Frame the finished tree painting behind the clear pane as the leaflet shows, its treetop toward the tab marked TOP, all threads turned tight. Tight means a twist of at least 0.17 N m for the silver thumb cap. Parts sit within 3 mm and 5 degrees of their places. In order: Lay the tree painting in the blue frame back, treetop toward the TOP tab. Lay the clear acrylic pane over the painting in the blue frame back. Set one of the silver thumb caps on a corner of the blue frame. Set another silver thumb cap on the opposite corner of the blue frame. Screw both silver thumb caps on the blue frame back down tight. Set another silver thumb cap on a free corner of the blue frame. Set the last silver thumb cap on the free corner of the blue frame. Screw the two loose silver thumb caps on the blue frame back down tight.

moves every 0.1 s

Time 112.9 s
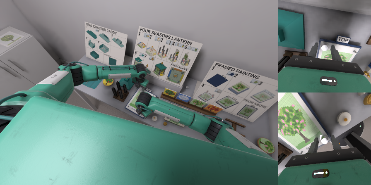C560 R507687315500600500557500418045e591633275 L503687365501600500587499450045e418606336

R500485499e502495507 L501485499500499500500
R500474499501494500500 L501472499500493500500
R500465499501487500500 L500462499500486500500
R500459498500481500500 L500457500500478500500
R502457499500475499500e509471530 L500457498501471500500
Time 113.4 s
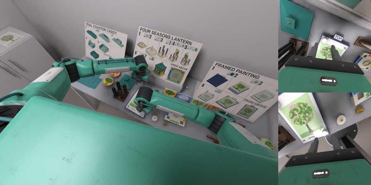C560 R507669315499600501575501433045e593627282 L503669365501600500597499475045e414601338

R507461500501473499500e516462532 L497463496503468499500
R515468501504473499500e522465522 L494471495505468496500
R528479502508472499500 L490482491509468493500
R540488503511472498500 L486490487512468490500
R548493504513473496500 L485493486513468487500
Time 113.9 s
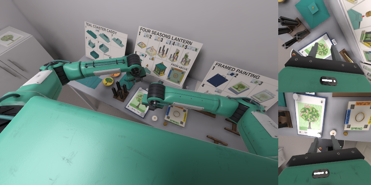C560 R521656316500599515598503481045e609609289 L497657361510598519592484535045e403601333

R551494505515474495500 L485492487513469485500
R552494506515474494500 L485492487512470483500
R551493506515474492500 L486492488510471482500
R549492505515474491500 L490493491506477485500
R545492504514476490500e539469468 L493496493503484490500
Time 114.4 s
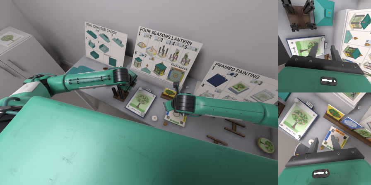C560 R547653320499591540596489526045e636593275 L491653356521588542558454567045e387607320

R535494504510481491500 L497498496502492495500
R522496503506486493500
R510498501503493496500 L500500500500500500500
hold
hold
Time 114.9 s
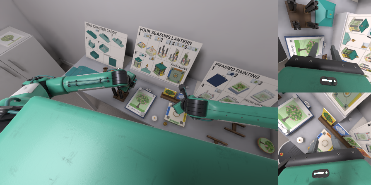C560 R558651321499587550586475545045e645585267 L490653355522587545551451571045e385608318

hold
hold
hold
R500500499
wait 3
B500501498
B500503490
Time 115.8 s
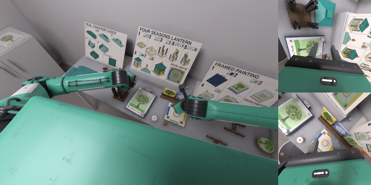C560 R557651321499587550586476544045e644585267 L490653355522587545551451571045e385608317

B499505478
B498508466
B498511455
R499499499 B499513446
B498514439
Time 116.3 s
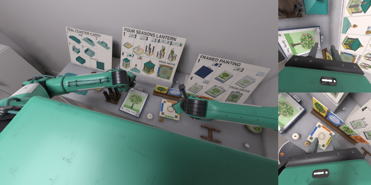C560 R557651321499587550586476544045e644586267 L490653355522587545551451571045e385609318

B498516432
B498517427
B498518425
B498518425
B498518425
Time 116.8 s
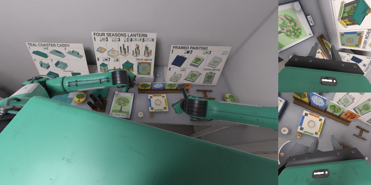C560 R557651321499587550586476544045e644586271 L490653355522587545551451571045e384609314

B498517428
B498515434
B498514441
B498512449
B499510458
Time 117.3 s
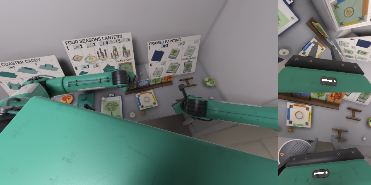C560 R557651321499587550586476544045e644586269 L490653355522587545551451571045e385609316

B499507469
B499504481
B500502492
hold
hold
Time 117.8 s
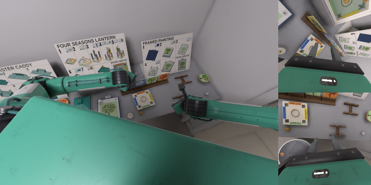C560 R557651321499587550586476544045e644586267 L490653355522587545551451571045e386608318

hold
hold
R506501502499500500500 L502499505498500501504
R514503506497499500500 L504499512496499501517
R526505511495496498500 L507499522492492500500
